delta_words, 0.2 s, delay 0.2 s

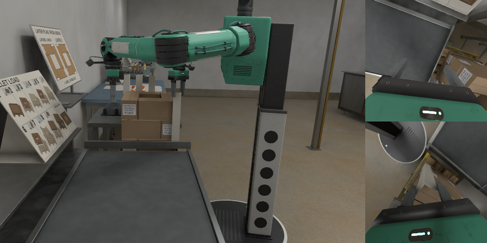R -14 246 1463, -1 100 1, -63 0 -78, 55. L -284 230 1220, -1 100 0, -23 0 97, 99. Base. Camera 1267, 1 26 97, 100 -4 0

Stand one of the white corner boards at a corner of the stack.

R left 9 down 20 away 5 tipaway 1 tipleft 1 close 6 L right 0 B500500500
